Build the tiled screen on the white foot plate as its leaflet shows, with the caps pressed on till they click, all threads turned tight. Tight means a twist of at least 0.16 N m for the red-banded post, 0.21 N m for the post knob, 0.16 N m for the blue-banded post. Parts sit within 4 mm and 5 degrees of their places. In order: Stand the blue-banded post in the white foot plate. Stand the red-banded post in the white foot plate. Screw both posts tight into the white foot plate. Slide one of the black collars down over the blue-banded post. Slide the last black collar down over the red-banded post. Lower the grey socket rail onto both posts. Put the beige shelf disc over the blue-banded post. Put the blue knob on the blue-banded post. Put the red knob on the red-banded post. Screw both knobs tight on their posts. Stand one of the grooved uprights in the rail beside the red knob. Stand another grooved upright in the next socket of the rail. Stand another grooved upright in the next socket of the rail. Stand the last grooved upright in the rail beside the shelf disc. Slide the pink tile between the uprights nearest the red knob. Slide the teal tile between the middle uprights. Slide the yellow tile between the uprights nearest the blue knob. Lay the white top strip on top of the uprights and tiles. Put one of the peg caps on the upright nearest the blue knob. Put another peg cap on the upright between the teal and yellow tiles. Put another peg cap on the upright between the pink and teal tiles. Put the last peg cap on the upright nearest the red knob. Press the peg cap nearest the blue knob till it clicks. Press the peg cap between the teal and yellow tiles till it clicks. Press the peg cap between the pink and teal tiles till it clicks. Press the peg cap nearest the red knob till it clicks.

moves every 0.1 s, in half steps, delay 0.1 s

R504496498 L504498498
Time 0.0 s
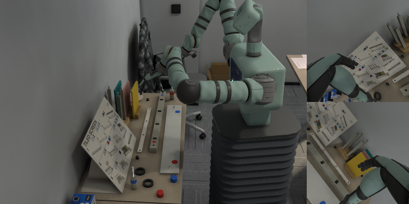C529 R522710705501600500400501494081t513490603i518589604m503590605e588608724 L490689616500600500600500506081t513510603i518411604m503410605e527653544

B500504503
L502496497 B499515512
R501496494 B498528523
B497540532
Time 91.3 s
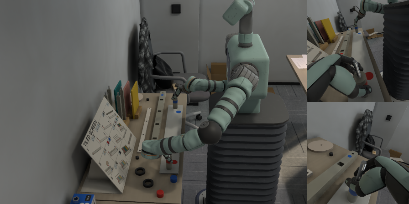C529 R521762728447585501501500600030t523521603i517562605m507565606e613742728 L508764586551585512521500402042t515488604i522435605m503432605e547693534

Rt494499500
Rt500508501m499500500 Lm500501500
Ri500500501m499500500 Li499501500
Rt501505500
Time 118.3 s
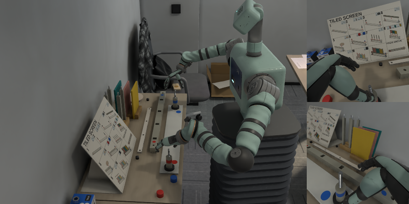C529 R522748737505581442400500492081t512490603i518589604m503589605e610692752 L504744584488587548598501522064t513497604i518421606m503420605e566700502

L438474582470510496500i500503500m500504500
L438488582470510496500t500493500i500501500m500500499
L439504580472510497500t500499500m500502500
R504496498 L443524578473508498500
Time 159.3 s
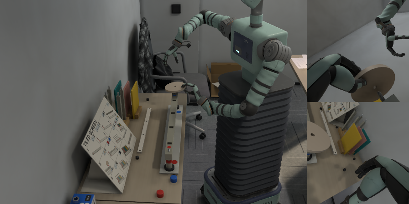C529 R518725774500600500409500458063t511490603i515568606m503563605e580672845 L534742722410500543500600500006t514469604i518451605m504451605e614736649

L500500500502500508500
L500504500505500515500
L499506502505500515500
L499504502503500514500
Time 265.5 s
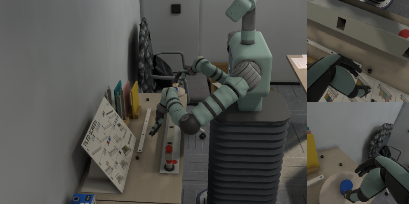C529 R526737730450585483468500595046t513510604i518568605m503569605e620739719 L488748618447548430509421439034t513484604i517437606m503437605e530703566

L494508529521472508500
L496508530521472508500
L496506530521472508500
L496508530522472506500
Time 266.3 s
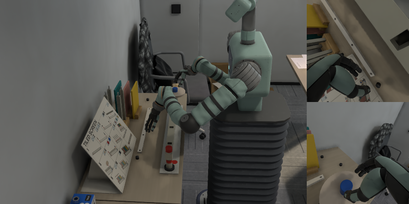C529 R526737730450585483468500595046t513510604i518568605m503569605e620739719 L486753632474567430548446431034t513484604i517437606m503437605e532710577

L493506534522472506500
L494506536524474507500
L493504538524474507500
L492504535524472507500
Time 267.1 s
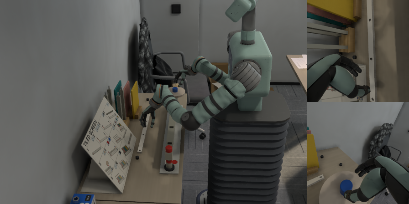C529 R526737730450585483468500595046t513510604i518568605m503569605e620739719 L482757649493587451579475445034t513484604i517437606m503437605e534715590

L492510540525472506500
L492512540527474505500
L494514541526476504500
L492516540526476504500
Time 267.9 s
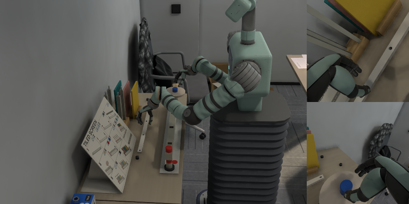C529 R526737730450585483468500595046t513510604i518568605m503569605e620739719 L478765669501599486597495476034t513484604i517437606m503437605e538717604

L497512528520480503500
L497506520513488501500
L499502509508494502500
hold
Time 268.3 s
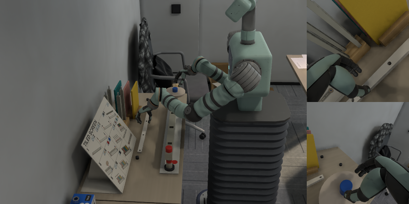C529 R526737730450585483468500595046t513510604i518568605m503569605e620739719 L477768675500600499599499489034t513484604i517437606m503437605e539716609

hold
hold
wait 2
L502496497
hold
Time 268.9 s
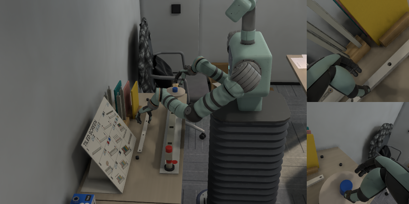C529 R526737730450585483468500595046t513510604i518568605m503569605e620739719 L477768675500600499599500489034t513484604i517437606m503437605e540717609

hold
hold
L501518498
L501540498
L501540498
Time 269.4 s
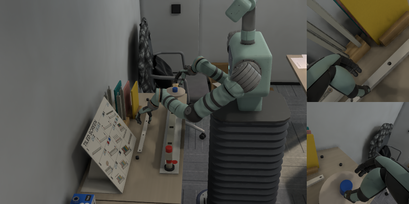C529 R526737730450585483468500595046t513510604i518568605m503569605e620739719 L477770675500600499599500489034t513484604i517437606m503437605e540717610

L501532498e493490507
L501516498e491490504
hold
hold
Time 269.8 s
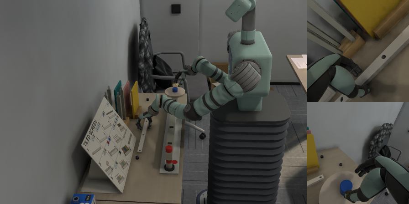C529 R526737730450585483468500595046t513510604i518568605m503569605e620739719 L477778675500600499599500489034t513484604i517437606m503437605e539715611

hold
Lt501493500i500506500m500506500
Lt500491501i500507500m500506501
L501498498t500491501m500506501
Lt501490500m500506500
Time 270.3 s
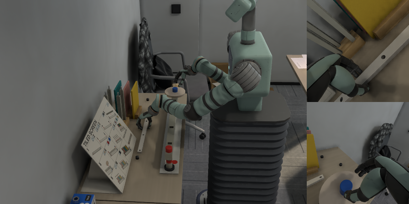C529 R526737730450585483468500595046t513510604i518568605m503569605e620739719 L477778675500600499599500489026t513480605i517441606m503441606e539715611

Lt501489499m500505499
Lt502484497i500502500m501506498
Lt501484496i501503499m501508497
Lt501484495i501505498
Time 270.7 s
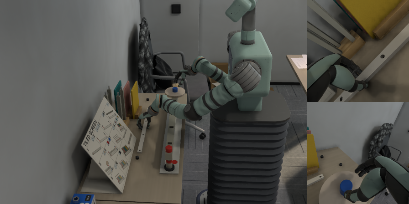C529 R526737730450585483468500595046t513510604i518568605m503569605e620739719 L477778675500600499599500489018t514474606i517443606m503443607e539715611

Lt500485496
Lt499486496i500508498
Lt498486496i499509498
hold
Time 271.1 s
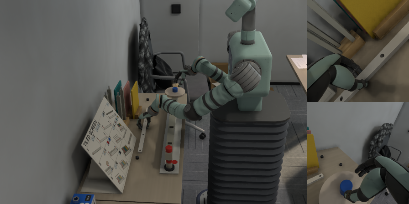C529 R526737730450585483468500595046t513510604i518568605m503569605e620739719 L477778675500600499599500489017t514473606i519443605m504443607e539715611

R499494497t500503500i500497500m500497500 L501492498
R488480493499494502500t500505500i500495500m500495500e479502515 L501472498
R472462488495488504500t500501500i500499500m500500501e454502528 L502448497
R454446483494482506500t500510499i500494499m500497499e429500531 L506424487500502500500
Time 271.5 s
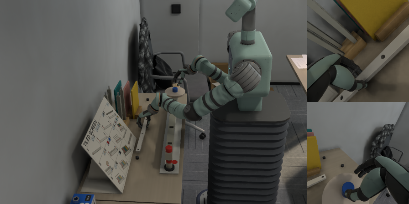C529 R524735729450584481465501594040t513513604i518565605m503566605e618739721 L477774675500600499599500489017t512473606i518444605m504443607e539716611

R438436478493476507500t500501500i500499500m500498500e410498524 L510410473500504500500
R430438473490472508500t500509499i500493499m500496499e405494517 L515416446500510500500
R426444471489470510500t500498500i500501500m500499500 L522426422500516500500
R424452472489468510500 L526432412500518500500
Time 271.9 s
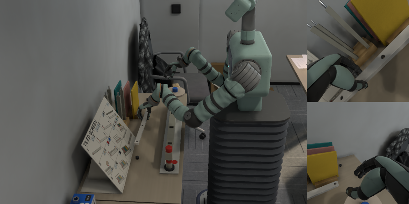C529 R510722724451580465448505585031t513519604i518561605m503563605e599739726 L479756667500600500599500484017t512473606i518444605m504443607e538718600

R424462472489468510500t500496501 L527434411498516499500e507506413
R422474473488468512500 L527434414498516499500e506496414
R421484475488468512500 L526434415498518499500
R421494475489470510500 L526432412498518499500
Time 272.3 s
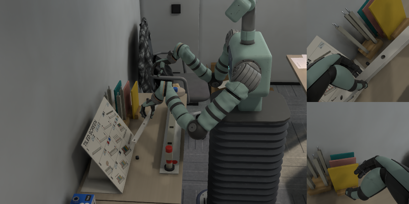C529 R492715717456573447428507569036t513515605i518563605m503563605e583734731 L485742648499600500596501471017t512473606i518444605m504443607e540720580

R421502472489470510500 L526434412499518497500
R419506471488468512500 L526432412499518497500
R421512472490468513500 L526432412498516499500
R420518474490470513500 L526434412498516499500
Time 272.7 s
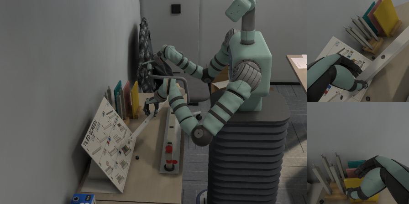C529 R474716710467565431413506548036t513515605i518563605m503563605e572729734 L490727629499600500591500458017t512473606i518444605m504443607e543716561

R420522474488470512500 L526434412500518500500
R423526476489472510500 L527432414501518498500
R428530476490474508500 L527434414499518497500
R442528480493478507500 L527438411498518499500e542454432
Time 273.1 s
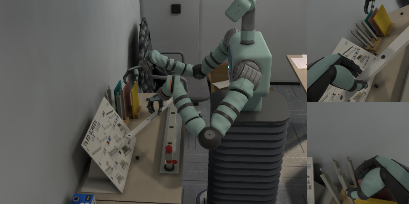C529 R456721704480556420403503526036t513515605i518563605m503563605e559721733 L496713609499600500584501446017t512473606i518444605m504443607e548706543

R459522486496486507500 L526444408500518500500e551462440
R481512493498494503500 L530450406501518498500e561466443
L532458402499520497500e565476451
R503498502 L532466398498520499500e565484463
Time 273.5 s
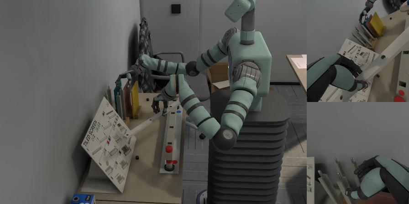C529 R448724701487553416401500516036t513515605i518563605m503563605e550714729 L502702588500600500576500435017t512473606i518444605m504443607e560697529

L531476397498520499500e563490471
L531484397498520499500e560496478
L530492394498520499500e554498484
L530496394498522499500
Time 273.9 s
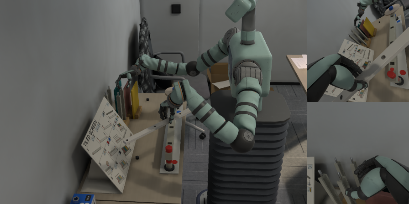C529 R448725701486553416401500516036t513515605i518563605m503563605e550714729 L508698565499600500565500424017t512473606i518444605m504443607e575695522

L532496395500522500500
L532494398500520500500
L531496404498518499500e525480490
L525496421498516499500e514482492
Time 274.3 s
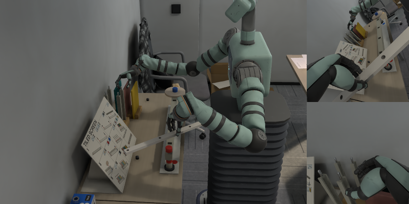C529 R448725701486553416401500516036t513515605i518563605m503563605e550714729 L515698542499600501551501414017t512473606i518444605m504443607e585693519

L517496445498512499500e507482493
L509496470
hold
hold
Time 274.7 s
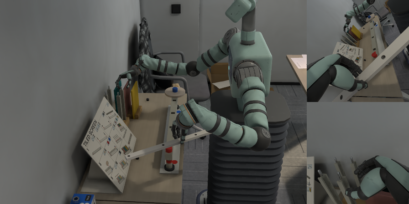C529 R448725701486553416401500516036t513515605i518563605m503563605e550714729 L518698532499600500545500411017t512473606i518444605m504443607e588690518

hold
hold
L503496502
R503496502 L504496505
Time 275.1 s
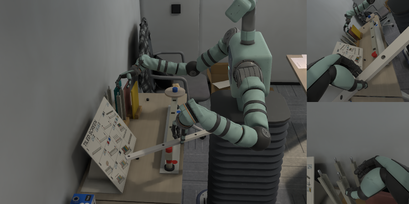C529 R448725701486553416401500516036t513515605i518563605m503563605e550714729 L518698532500600500545500411017t512473606i518444605m504443607e588690518

R505496503
hold
hold
hold
R497504489499498502500
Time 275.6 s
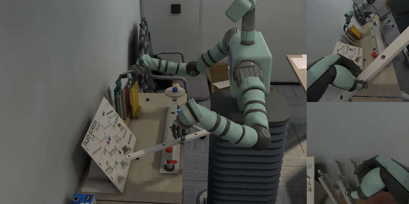C529 R449725701486553416401500516036t513515605i518563605m503563605e550715729 L518698532500600500545500411017t512473606i518444605m504443607e588690518

R496512476
R496518469
R497520467
R498514473
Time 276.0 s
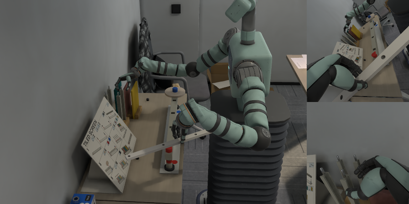C529 R447728696487553416401500515036t513515605i518563605m503563605e549715726 L518698532500600500545500411017t512473606i518444605m504443607e588690518

R500508481
R501504494
hold
hold
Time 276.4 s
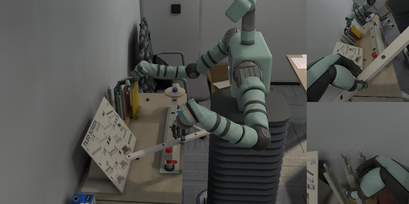C529 R447730692487553416401500515036t513515605i518563605m503563605e549715724 L518698532500600500545500411017t512473606i518444605m504443607e588690518

Rt501507500i500497501m500496501
Rt500507501i501497501
Rt501512498i501493499m500493498
Rt501512498i501493499m500493498
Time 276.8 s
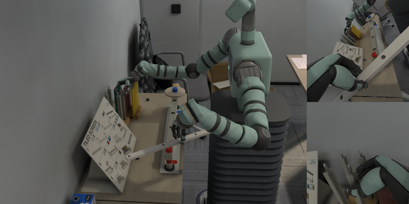C529 R447731692487553416401500515027t513521605i518561606m503560606e549715724 L518698532500600500545500411017t512473606i518444605m504443607e588690518

Rt502512497i500493498m500493497
Rt501512497i500493498m500493497
Ri500493498
Rt500512497m500493497
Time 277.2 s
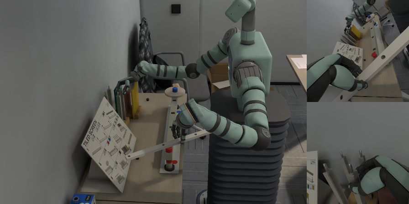C529 R447731692487553416401500515016t514527604i519556604m503555603e549715724 L518698532500600500545500411017t512473606i518444605m504443607e588690518

Rt499512497i499493498
Rt499512496
hold
hold
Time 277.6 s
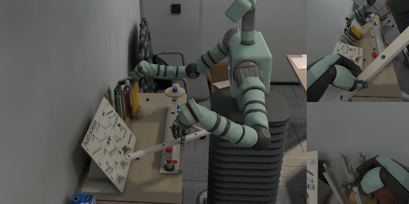C529 R447730692487553416401500515015t513527604i519555604m503554603e549715724 L518698532500600500545500411017t512473606i518444605m504443607e588690518

R502472501
R503444499
R508420495500498500500
R514404490
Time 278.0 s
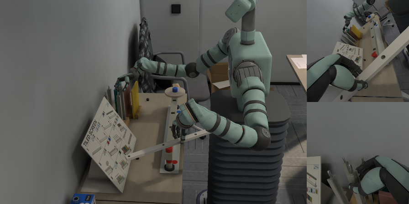C529 R447723691487553416401500515015t513527604i519555604m503554603e548714725 L518698532500600500545500411017t512473606i518444605m504443607e588690518

R523400474e493490500
R532402459
R536406454500498500500
R537408452
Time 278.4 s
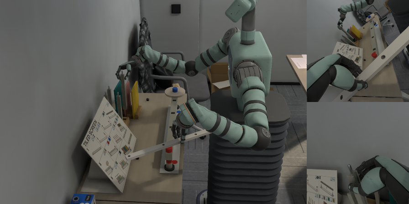C529 R452702684487553416401500515015t513527604i519555604m503554603e547712726 L518698532500600500545500411017t512473606i518444605m504443607e588690518

R540410447498496499500
R545416443
R549428436
R554438428497496501500e486492470
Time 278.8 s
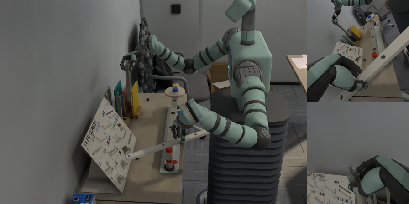C529 R461683671488553416401500514015t513527604i519555604m503554603e543708725 L518698532500600500545500411017t512473606i518444605m504443607e588690518

R557452422e489494468 L503496502
R560466417500496500500e490488486
R564478415e490490489
R564490415498496499500e491490492
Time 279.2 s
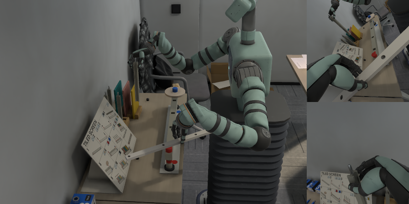C529 R473674653490553416401500512015t513527604i519555604m503554603e541706720 L518698532500600500545500411017t512473606i518444605m504443607e588690518

R564496415e487484494
R564502415499496497500e486482489
R562510414e486482484
R561518416500496500500e487480483
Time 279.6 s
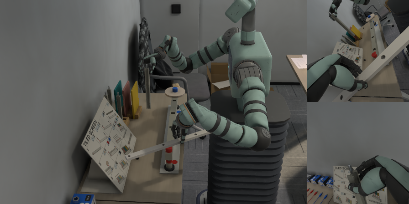C529 R487675633492552415400501510015t513527604i519555604m503554603e538704718 L518698532500600500545500411017t512473606i518444605m504443607e588690518

R562528418e485476486
R560536422498496499500e482472487
R555548426e490486475
R552556431e506514459
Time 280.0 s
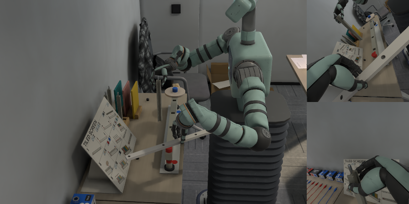C529 R499681616494552415400501508015t513527604i519555604m503554603e535698714 L518698532500600500545500411017t512473606i518444605m504443607e588690518

R545558443501496498500
R537558455
R523554474
R510544492
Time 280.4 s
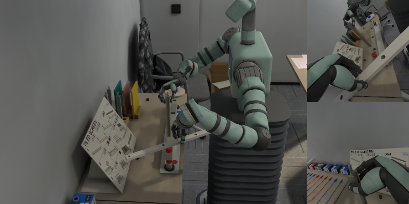C529 R509696602496552415400502506015t513527604i519555604m503554603e538704706 L518698532500600500545500411017t512473606i518444605m504443607e588690518

R503524502
hold
hold
hold
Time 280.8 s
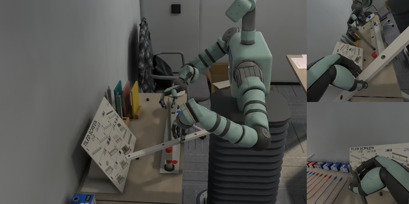C529 R510701601496552415400502506015t513527604i519555604m503554603e541707706 L518698532500600500545500411017t512473606i518444605m504443607e588690518

R501500498
R499504494
R499508497
R503512502e501502503
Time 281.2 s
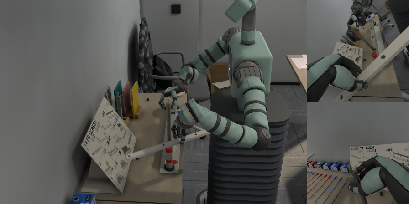C529 R509702600496552415400502506015t513527604i519555604m503554603e541707705 L518698532500600500545500411017t512473606i518444605m504443607e588690518

R504520505499500502500e502506508
R504524505497498501500
R503530507497498501500
R502528504
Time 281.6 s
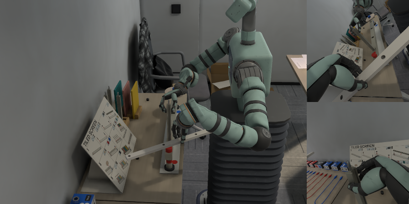C529 R510707601496551414400502505015t514527604i519555604m503554603e541709707 L518698532500600500545500411017t512473606i518444605m504443607e588690518

R502518501
R502508501
hold
hold
R502492501
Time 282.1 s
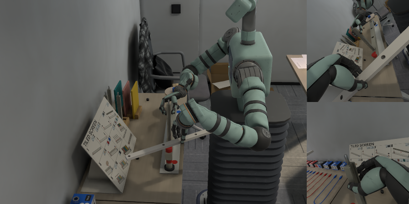C529 R510710601496551414400501505015t515527604i519555604m503554602e543711708 L518698532500600500545500411017t512473606i518444605m504443607e588690518

R502480501
R503482499500498500500
hold
hold
